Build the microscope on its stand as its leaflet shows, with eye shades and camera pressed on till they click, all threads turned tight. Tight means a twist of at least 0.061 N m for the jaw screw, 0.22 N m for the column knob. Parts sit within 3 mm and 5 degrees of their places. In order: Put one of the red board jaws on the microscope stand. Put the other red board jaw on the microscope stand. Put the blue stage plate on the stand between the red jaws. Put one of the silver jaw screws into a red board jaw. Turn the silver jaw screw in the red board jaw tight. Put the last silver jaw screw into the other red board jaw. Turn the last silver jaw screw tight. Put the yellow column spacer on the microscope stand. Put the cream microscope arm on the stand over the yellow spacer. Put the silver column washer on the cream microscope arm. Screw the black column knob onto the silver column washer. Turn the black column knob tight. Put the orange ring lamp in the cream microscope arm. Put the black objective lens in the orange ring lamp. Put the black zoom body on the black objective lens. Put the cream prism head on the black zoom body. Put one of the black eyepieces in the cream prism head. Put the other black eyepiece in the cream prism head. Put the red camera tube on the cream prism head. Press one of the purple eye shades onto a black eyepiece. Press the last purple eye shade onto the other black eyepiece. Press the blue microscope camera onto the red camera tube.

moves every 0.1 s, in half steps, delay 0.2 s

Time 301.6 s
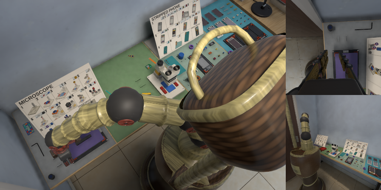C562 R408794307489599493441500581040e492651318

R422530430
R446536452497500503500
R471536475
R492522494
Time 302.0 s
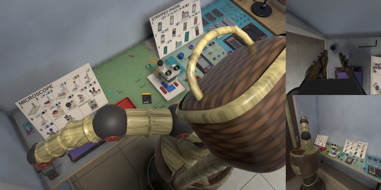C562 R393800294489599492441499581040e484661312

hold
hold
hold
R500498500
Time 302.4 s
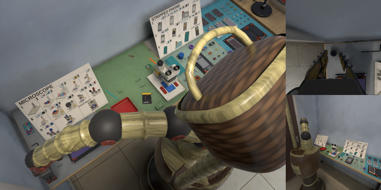C562 R391804292488599491441500581040e480667310

R499508499
R497524497500500503500
R497536497
R499536496
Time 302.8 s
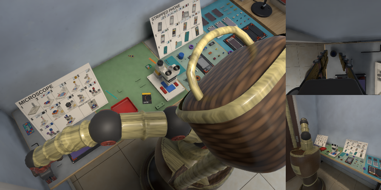C562 R390805292488599491441500581040e480667310

R500524497
R501508499
hold
hold
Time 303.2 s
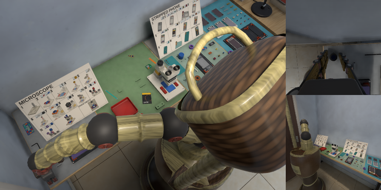C562 R389813291487599491441499581040e477673309

hold
hold
hold
R504498502
R506496503
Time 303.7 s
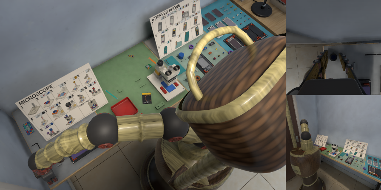C562 R389812291487599491441499581040e477673309

hold
hold
hold
R503498500500500500460
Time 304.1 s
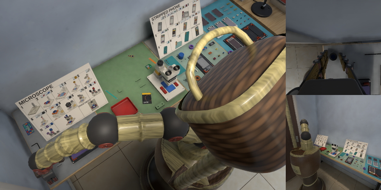C562 R390812291487599491441499581040e477672309

hold
R503496500
hold
hold
hold
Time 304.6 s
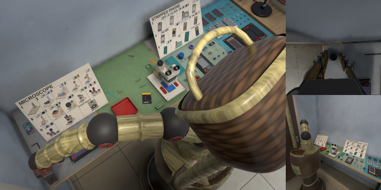C562 R390813291487599491441499581039e477673309

hold
hold
hold
hold
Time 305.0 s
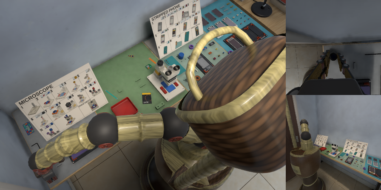C562 R390813291487599491441499581025e477673309

hold
hold
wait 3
R507472504
R517446512
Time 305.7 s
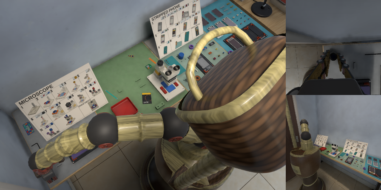C562 R390813291487599491441499581025e477673309

R539424529501500501500
R563422548504500502500
R579432563506500503500
R586448570506500503500
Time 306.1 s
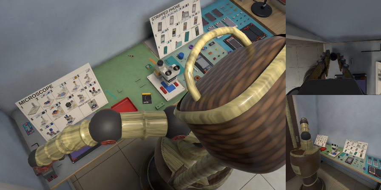C562 R395802295486599492441498581025e485660313

R592464573507500502500
R593468574507500502500
R593472574507500502500
R595472576507500502500
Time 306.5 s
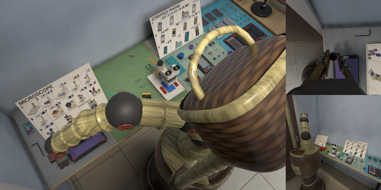C562 R412792310483598495441493581025e499646319

R595472576507500502500
R595470576506500503500
R595472576506500503500
R593470577508500503500
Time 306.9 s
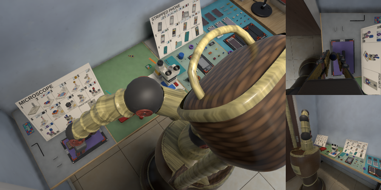C562 R431787325480598499441489580025e513636325

R593472577508500503500
R595472576508500503500
R595472576507500502500
R595470576507500502500
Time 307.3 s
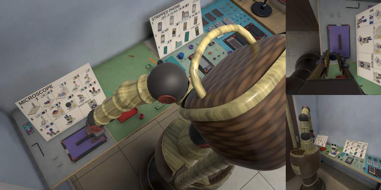C562 R450782341477597503442484580025e529628331

R593470577506502503500
R593472577507502504500
R593472577508500503500
R594472578508500503500
